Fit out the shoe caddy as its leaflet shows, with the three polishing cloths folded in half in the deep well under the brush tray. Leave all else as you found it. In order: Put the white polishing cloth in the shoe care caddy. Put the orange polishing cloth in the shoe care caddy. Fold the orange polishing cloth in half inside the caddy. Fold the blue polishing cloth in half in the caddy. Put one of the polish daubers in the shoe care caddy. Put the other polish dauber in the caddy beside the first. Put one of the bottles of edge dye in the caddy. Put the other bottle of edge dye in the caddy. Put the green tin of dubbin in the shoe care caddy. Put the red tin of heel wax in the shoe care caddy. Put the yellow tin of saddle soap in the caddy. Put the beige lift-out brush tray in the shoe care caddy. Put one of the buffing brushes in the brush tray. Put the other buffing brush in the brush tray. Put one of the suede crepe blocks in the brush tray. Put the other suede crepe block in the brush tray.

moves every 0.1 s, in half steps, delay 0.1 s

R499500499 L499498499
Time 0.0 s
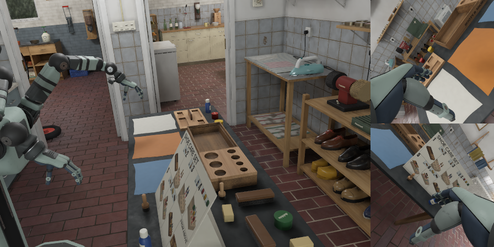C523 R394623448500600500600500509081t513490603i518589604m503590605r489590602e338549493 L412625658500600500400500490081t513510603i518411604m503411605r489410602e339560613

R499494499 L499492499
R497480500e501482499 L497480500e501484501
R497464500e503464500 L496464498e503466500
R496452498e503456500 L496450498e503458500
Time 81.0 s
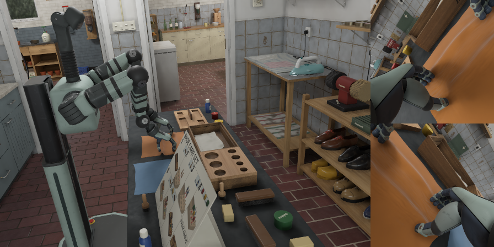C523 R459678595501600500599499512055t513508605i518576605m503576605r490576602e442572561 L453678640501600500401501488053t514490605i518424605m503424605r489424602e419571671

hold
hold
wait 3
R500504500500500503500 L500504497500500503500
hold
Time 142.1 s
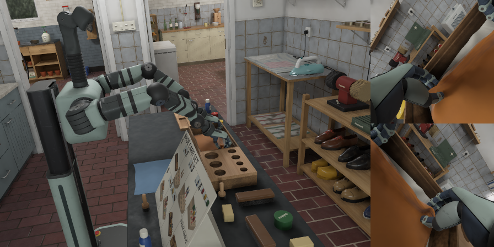C523 R530672578513599502598486516015t513525604i518553606m503553605r489553603e463584530 L525671622514599502402514484016t513475605i518447606m503446605r489446602e442584638

Rt500504500i500494500m500495500r500494500 Lt500495500i500506500m500505500r500505500
Rt500504500i500494500m500495500r500494500 Lt500495500i500506500m500505500r500505500
Rt500504500i500494500m500495500r500494499 Lt500495500i500506500m500505500r500505500
Rt500504500i500494499m500495500r500494499 Lt500495500i500506499m500505500r500505500
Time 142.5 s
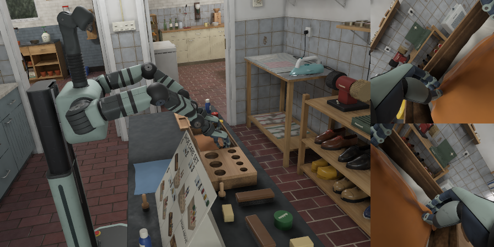C523 R530671578513599502598486516006t513529604i518547606m503548605r489547603e463584530 L525671622514599502402514484005t513470605i518453606m503452605r489451602e442584638

Rt500505500i500494499m500495500r500494500 Lt500495500i500507499m500505500r500505500
Rt500506500i500494498m500495500r500495500 Lt500494500i499507498m500505500r500506500
Rt500507499i499494498m500494499r500496500 Lt500495499m500506499r500506500
Rt500505498i499497499m500498499 Lt500494498i499503499m500503499
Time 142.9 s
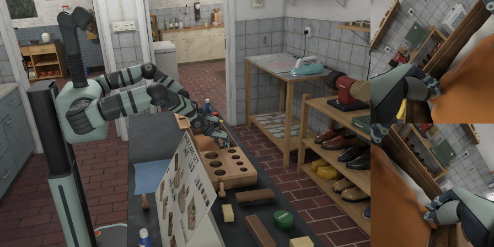C523 R530671578513599502598486516001t513530606i519543606m503544606r489540602e463584530 L525671622514599502402514484001t513469606i518456606m503456606r489458603e442584638

Rt502519493i498490496m501494497 Lt501480493i499511496m501506497
Rt503530486i498482492m501491495 Lt503468486i498517492m501509495
Rt505538480i497478489m501488494 Lt505461479i497523488m502511493
R499500499 L499500499i496522489
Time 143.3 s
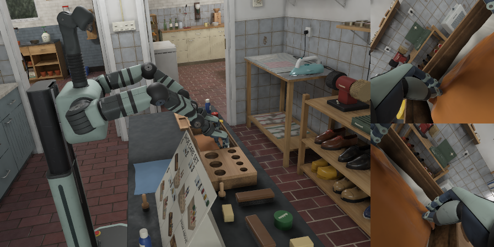C523 R530671577513599502598486516000t512531605i517544606m503543606r489539602e463584530 L525671622514599502402514484000t513468606i519456606m502457606r489461603e442584638

R499502499m501489493 L499502499m503511494
Rm500488493 L497502500
R496502498 L497502500
R497502500 L497502500
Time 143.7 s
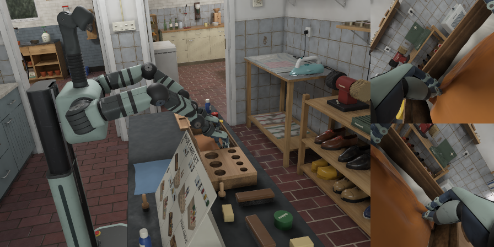C523 R531672577513599502598486516000t513532606i519543606m504543606r489539602e463584530 L525672622514599502402514484000t513467606i519456606m504457606r489461603e442584638

Rt504537479
hold
hold
hold
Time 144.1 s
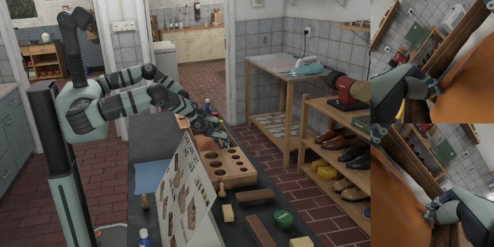C523 R530672578513599502598486516000t513532606i519543606m505543606r489538602e463584531 L525672622514599502402514484000t513467606i519456606m505457606r489461603e442585638

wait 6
R496498498 L497496500
R496494498 L493494498
R496490498 L487488498
R493484498 L484482498
R490478498 L483478497
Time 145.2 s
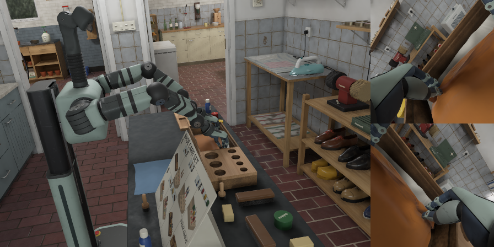C523 R530671577513599502598487516000t513532606i519543606m505543606r489538602e463583530 L524671622514599502402514484000t513467606i519456606m505457606r489461603e441583639

R487474498 L480476497
R486474497 L480472497
R486472497 L483472497
R483472497 L484472498
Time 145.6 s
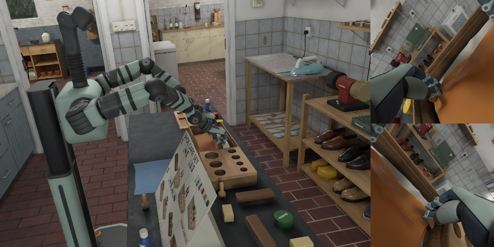C523 R528666577513599503598486516000t513532606i519543606m505543606r489538602e462579529 L521666621514599502402514484000t513467606i519456606m505457606r489461603e440578640

R483472497 L483472497
R484472498 L483472497
R486472497 L486472497
R489470497 L489472500
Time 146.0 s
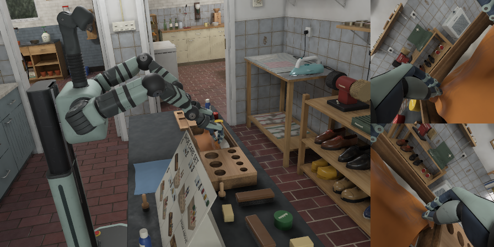C523 R524660577513599502598486516000t513532606i519543606m505543606r489538602e461574527 L517660621514599502402514484000t513467606i519456606m505457606r489461603e437573642

R490470498 L492468500
R493470498 L493468498
R496468498 L494468497
R496468498 L496470498
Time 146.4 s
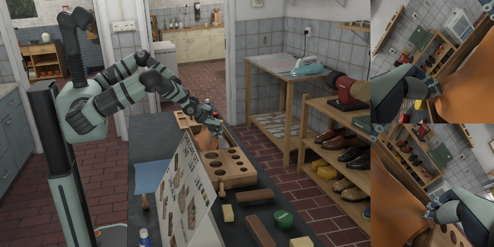C523 R523654576513599502598486516000t513532606i519543606m505543606r489538602e459569525 L516653621514599502402514484000t513467606i519456606m505457606r489461603e435568643

R496468498 L496470498
R496468498 L496468498
R496468498e497492494 L494468500
R496472498 L494472500
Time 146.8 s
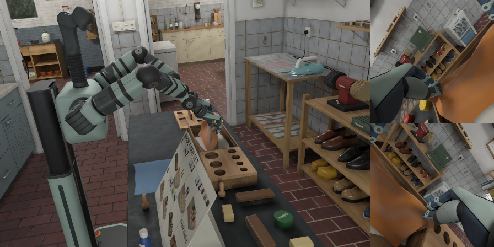C523 R523648576513599503598486516000t513532606i519543606m505543606r489538602e458564524 L515648620514599502402514484000t513467606i519456606m505457606r489461603e433564643

R496478498 L496476498
R497484500 L499482499
R497490500 L497488500
R497494500
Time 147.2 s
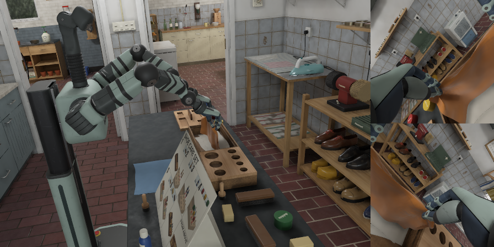C523 R522643576513599502598486516000t513532606i519543606m505543606r489538602e457562523 L515643620514599502402514484000t513467606i519456606m505457606r489461603e431561643

hold
hold
hold
hold
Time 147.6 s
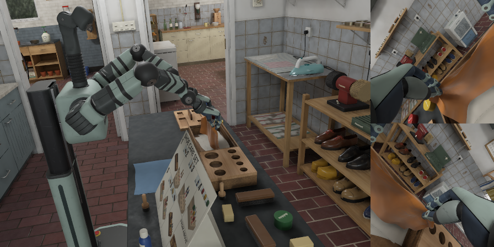C523 R522642576513599502598487516000t513532606i519543606m505543606r489538602e456562523 L515642620514599502402514484000t513467606i519456606m505457606r489461603e431561643

hold
hold
hold
hold
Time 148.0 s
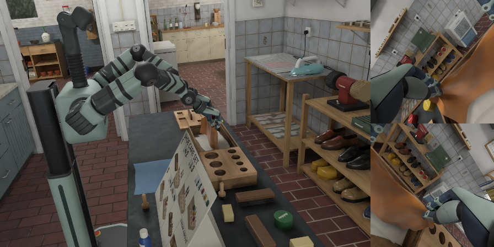C523 R522642576513599502598487516000t513532606i519543606m505543606r489538602e456562523 L515642620514599502402514484000t513467606i519456606m505457606r489461603e431561643

L499498499
hold
hold
hold
